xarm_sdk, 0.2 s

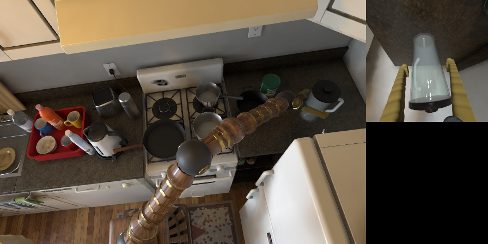R 609 -1063 140, 24 -73 -64, 95 31 0, 140. Camera -27 -409 1356, 46 5 -89, -9 -99 -11
arm.set_servo_cartesian([608.9, -1063.5, 140.5, -179.9, 50.3, 108.2])
arm.set_gripper_position(850)

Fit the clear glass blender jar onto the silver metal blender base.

arm.set_servo_cartesian([616.0, -1086.2, 129.2, -179.9, 50.9, 108.2])
